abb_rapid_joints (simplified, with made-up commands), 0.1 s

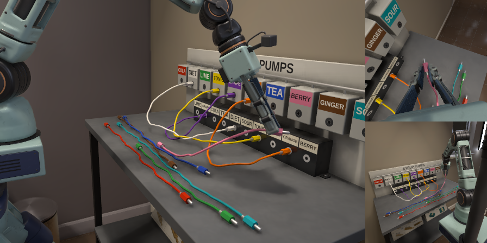R joints 25 26 -7 95 -15 31 32, 556 -366 1029, 32 -40 -86, -78 -63 0, 15. Torso joints 335. Base. Camera 47 -869 1221, 47 84 -27, 88 -48 2
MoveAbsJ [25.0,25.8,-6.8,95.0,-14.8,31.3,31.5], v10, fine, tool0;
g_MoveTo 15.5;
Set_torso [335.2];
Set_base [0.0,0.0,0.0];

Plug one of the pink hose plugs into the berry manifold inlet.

MoveAbsJ [31.4,26.1,0.4,92.6,-10.8,31.5,18.2], v300, fine, tool0;
g_MoveTo 0.0;
Set_base [0.2,0.0,0.0];
